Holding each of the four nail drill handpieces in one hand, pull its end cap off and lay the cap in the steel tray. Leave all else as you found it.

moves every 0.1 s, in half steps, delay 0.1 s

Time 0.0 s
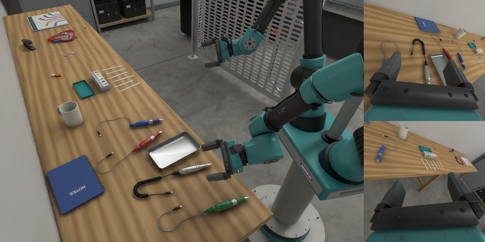C543 R523633511403524503487436576094 L517657371404529497489473596094

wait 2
R495500497500498500500
R488500492502496498500
R483500487503494495500
R476500482503492495500
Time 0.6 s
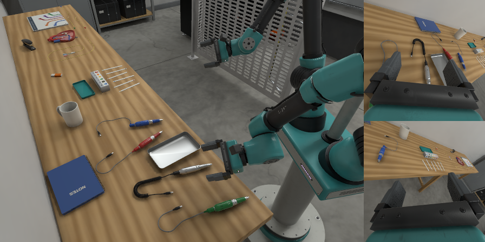C543 R522633510403525501484436575094 L517657371404529497489473596094

R469500476503490493500
R463500468505488493500
R459500465507486493500
R455498460508482490500
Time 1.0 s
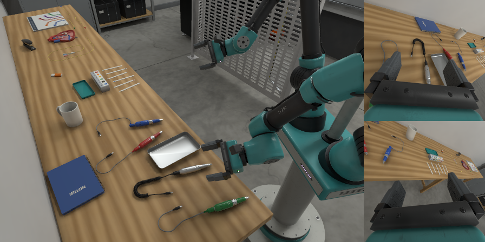C543 R515633504405529494476434571094 L517657371404529497489473596094

R452498452508480488500
R449496447508478488500
R446496441510474488500
R447492437512472489500
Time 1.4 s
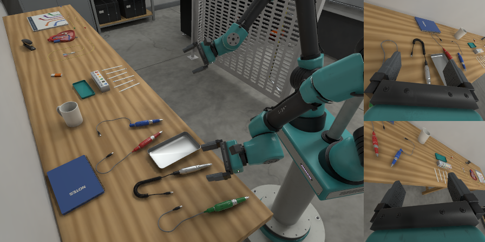C543 R504632494409538482459433562094 L517657371404529497489473596094

R448492431512470489500
R449490426514468487500
R451488424514466487500
R456484419514464489500
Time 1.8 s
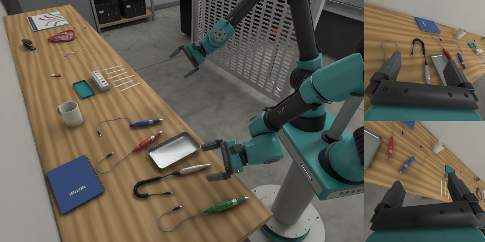C543 R492630478419549466441432543094 L517657371404529497489473596094

R459484416517462491500
R465480415517460491500
R471478416517460491500
R475476413515458491500
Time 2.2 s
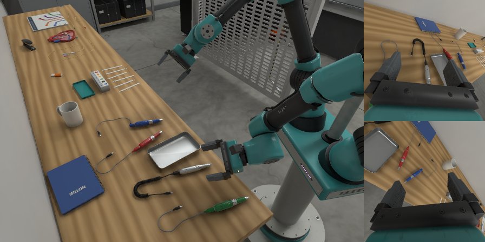C543 R484627460436559452427433515094 L517657371404529497489473596094

R480476416515456493500
R486476419515454493500
R493476422515456493500
R498474425515456495500
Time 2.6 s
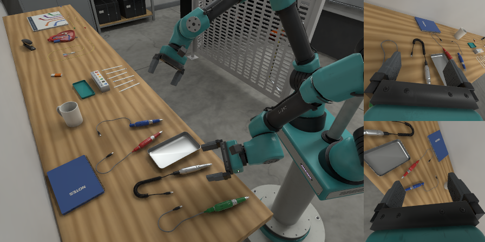C543 R480622442458569442424438482094 L517657371404529497489473596094

R504472428515456495500
R507472433513456495500
R512474438513456495500
R516474444513458495500
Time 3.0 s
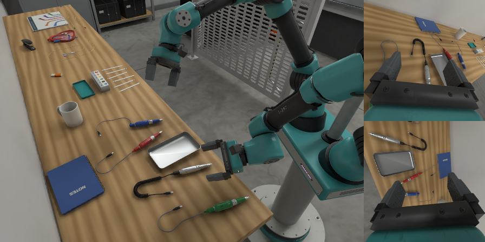C543 R481616427480577440433445451094 L517657371404529497489473596094

R519474449511460496500
R522474455511460496500
R523474459511460496500
R523474463509462496500
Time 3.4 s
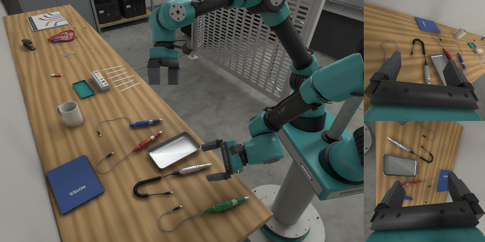C543 R485610416501583445450452428094 L517657371404529497489473596094

R524476467507466497500
R525478471507470497500
R522480477507472497500
R520482480507472497500
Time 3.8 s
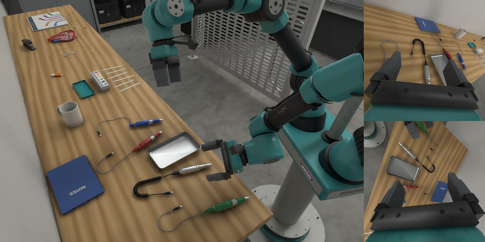C543 R491605410516586452469459414094 L517657371404529497489473596094

R521484484507476497500
R518486486506480497500
R516486489504482497500
R513490491504484497500
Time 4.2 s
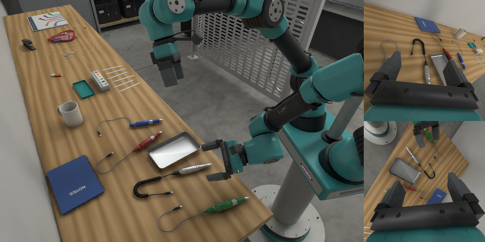C543 R495601406525588460484463408094 L517657371404529497489473596094

R511492494504488497500
R509496494502492498500
R506496497502494498500
hold
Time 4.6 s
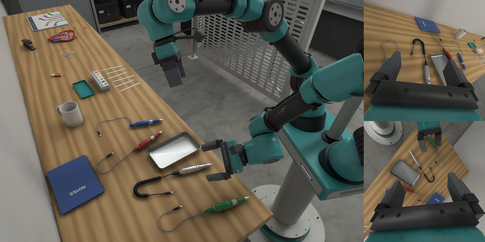C543 R497599405530588464491465407094 L517657371404529497489473596094

R500500498500500500500
hold
R500500500
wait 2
L499500504498504498500
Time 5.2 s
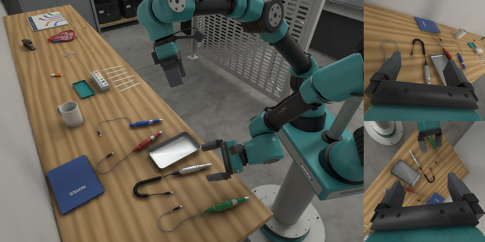C543 R497599405530588464491465407094 L517657371404529497489473596094

L496502513496508499500
L496502519493514497500
L495504527489520496500
L495504536485526495500
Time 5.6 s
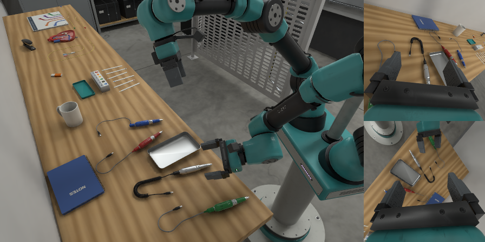C543 R497599405530588464491465407094 L517657374405530502495476597094

L494506544482530493500
L497508547478536494500
L500510553474542493500
L504512554470546492500
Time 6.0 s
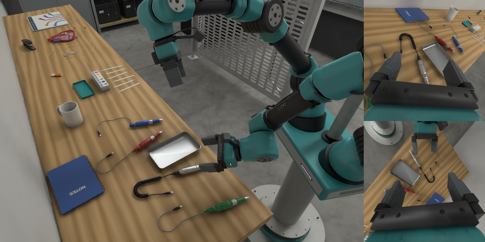C543 R497599405530588464491465407094 L516658383408535519516490598094

L509514557466550494500
L515516556462552495500
L521518553458554496500
L524520548455558497500
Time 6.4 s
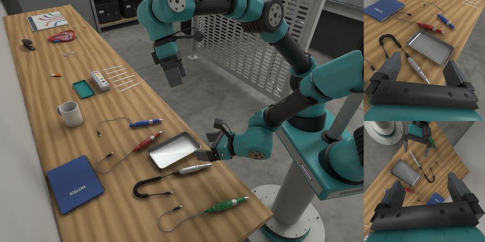C543 R497599405530588464491465407094 L518662395421547540550512586094

L526522542453560497500
L529522533449562500500
L529522523447562502500
L527522515446562504500
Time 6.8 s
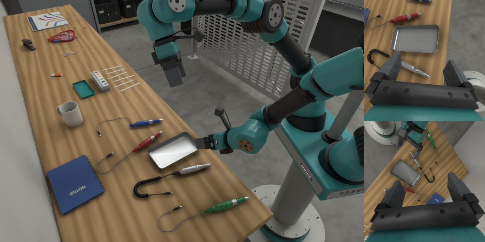C543 R497599405530588464491465407094 L523666404443565550581535547094

L525520505446560504500
L520516496446558506500
L514512489445556509500
L509508484445554511500
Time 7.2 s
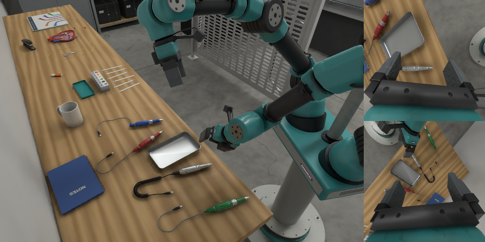C543 R497599405530588464491465407094 L529670405462583541588547488094

L504502481447552510500
L498498480449548512500
L494494481451544512500
L490490478454540513500
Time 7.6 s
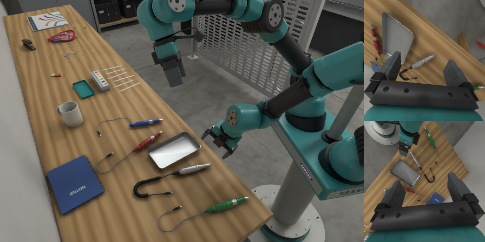C543 R497599405530588464491465407094 L529671401466592519569538438094

L486484480458538512500
L486484482462532512500
L486482489465528511500
L486482491471524510500
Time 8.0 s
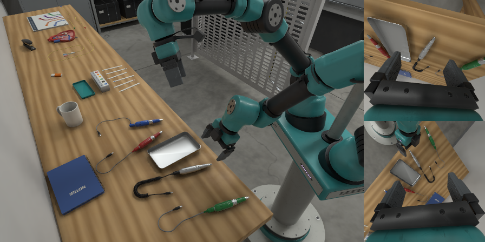C543 R497599405530588464491465407094 L527668397460592499544519412094

L486484492475520509500
L491488494481514508500
L493490495487510505500
L495494497491506504500
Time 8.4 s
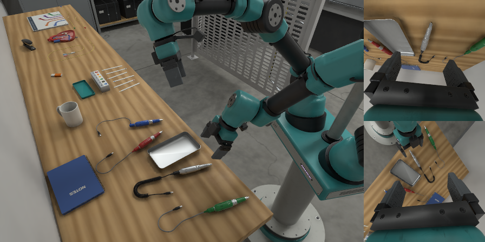C543 R497599405530588464491465407094 L524665395453588489529504404094

hold
L500500500
hold
hold
L493508497500500500460
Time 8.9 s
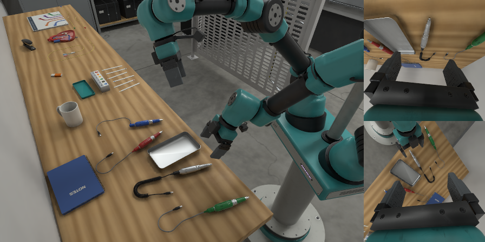C543 R497599405530588464491465407094 L523664395452587487527500404094

L485522495500500500460
L472542491500500500463
L461558489
L452570485
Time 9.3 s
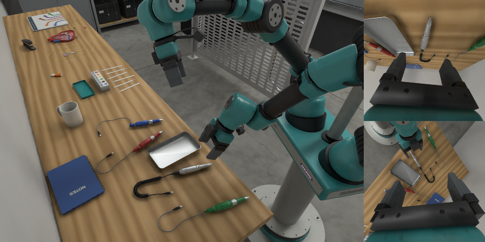C543 R497599405530588464491465407094 L520669394452586487527500404071

L448578484
L455572486500498500500
L467558490
L480540494
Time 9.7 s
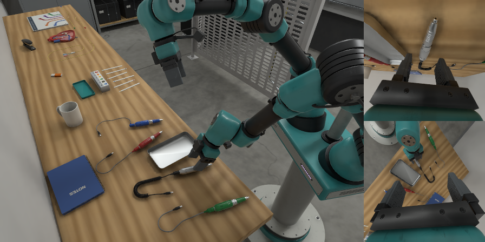C543 R497599405530588464491465407094 L510685391452587486527500404052

L489528498500500500460
L494516499500500500460
L498506500500500500460
L500500500500500500463
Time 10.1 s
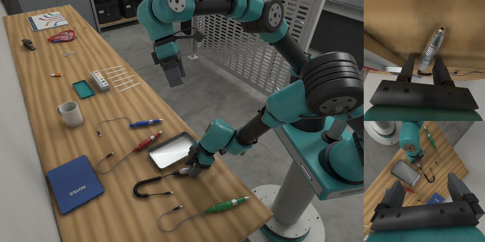C543 R497599405530588464491465407094 L507691390452587486528500404037

hold
hold
R500500500500500500460 L500488500
R500500500500500500460 L500474500
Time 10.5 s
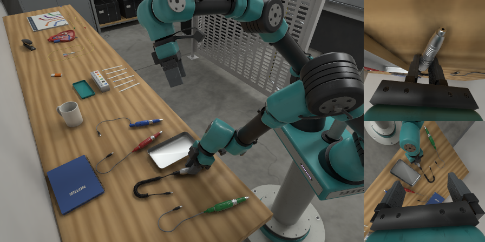C543 R497599405530588464491465407094 L507691390452587486528500404023

R502500500500500500460 L500448500500502502500
R500500500500500500460 L500426500500504502500
R500498500500500500461 L500404502503508504500
R500500500 L501394504503512506500
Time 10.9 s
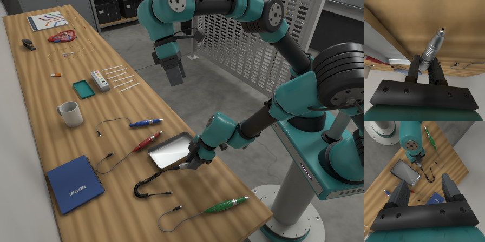C543 R497599405530588464491465407066 L507681390451586487526500403023

L505392505503516506500
L508392509503516507500
L510390510503516507500
L513388514503516507500
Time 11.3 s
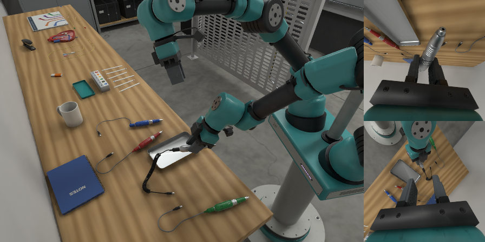C543 R497599405531588464491465407036 L508658391447584495515504401023

L517388515503516507500
L520390517502516508500
L520390520502518508500
L525392522503520507500
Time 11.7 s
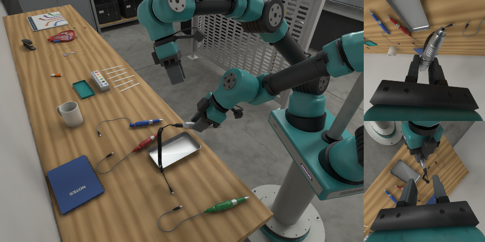C543 R497599405531588465491466407036 L511634394442581504503507400023

L524406520503520507500
L522424518503518507500
L515448515503514506500
L508468509503508504500
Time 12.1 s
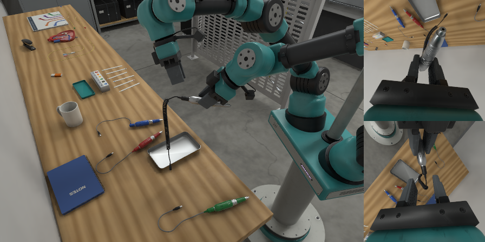C543 R497599405531588464491465407036 L516614399439578515488509401023

L503486504
hold
hold
hold
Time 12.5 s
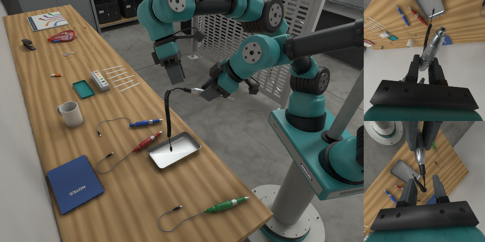C543 R497599405531588464491465407036 L517609400438577518484510402023

hold
hold
hold
hold
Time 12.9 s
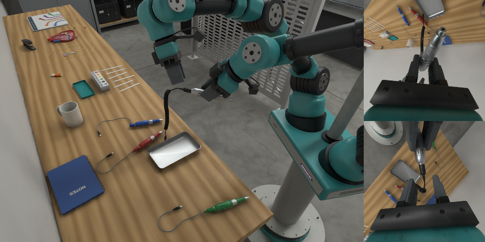C543 R497599405530588464491465407036 L517609400438577518484510402023

hold
hold
hold
hold
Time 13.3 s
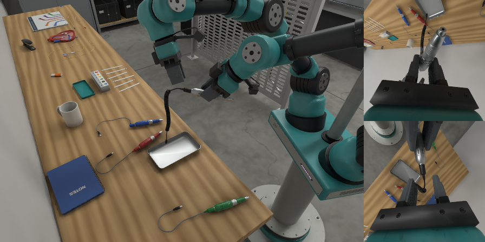C543 R497599405531588464491465407036 L517609400438577518484510402023

hold
hold
R502506498
R504512497
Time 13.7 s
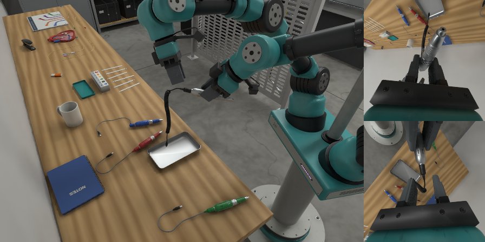C543 R497599405531588464491465407036 L517609400438577518484510402023

R507520495
R510528490500498500500
R512534488502498500500
R510532490502500500464
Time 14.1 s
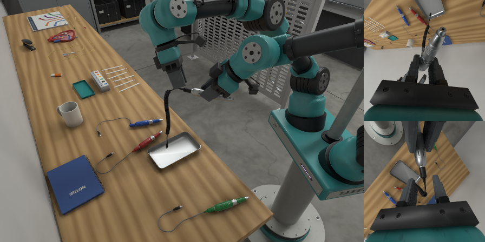C543 R499603403531588465492465407036 L517609400438577518484510402023

R507522495
R506514497
R502506498
hold
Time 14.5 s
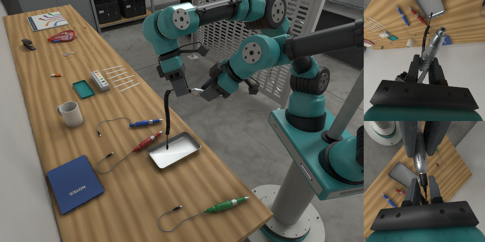C543 R500609402531589465492466406017 L517609400438577518484510402023

R500500500500498500500
hold
hold
R498500502
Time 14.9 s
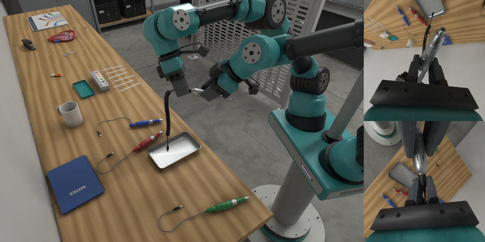C543 R500609401531589465492466406013 L517609400438577518484510402023

R494500503
R486500503
R478498504
R474496505
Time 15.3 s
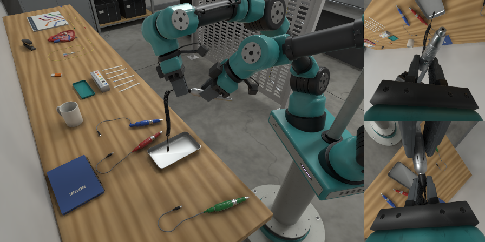C543 R500609402532588466492466406013 L517609400438576518484510402023

R478496504
R486498501
R490498500
hold
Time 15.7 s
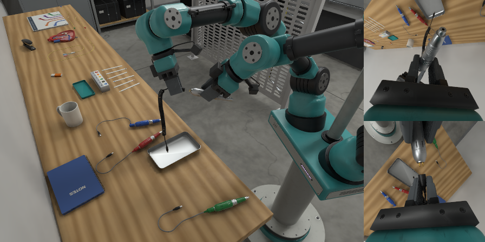C543 R495608402531589466493466406013 L517609400438576518484510402023

R498500500
hold
hold
hold
